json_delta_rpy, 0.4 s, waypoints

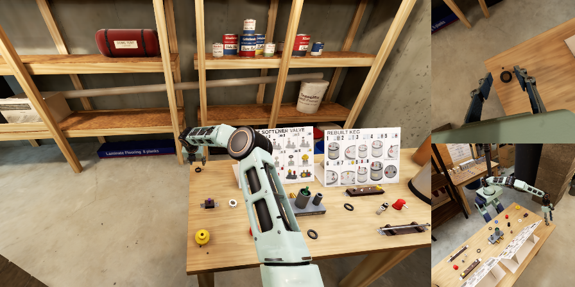R 769 173 64, 45 -8 -89, -16 -99 0, 60. Base. Camera 8 128 697, 83 -7 -56, -8 -100 0

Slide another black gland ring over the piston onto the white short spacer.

{"arm": {"position": {"x": -3.2, "y": -1.0, "z": -12.3}, "rotation": {"roll": 0.0, "pitch": -0.1, "yaw": 0.5}, "grip": 0.39}, "base": {"forward": -0.2, "left": 0.1, "turn_left": 0.0}}
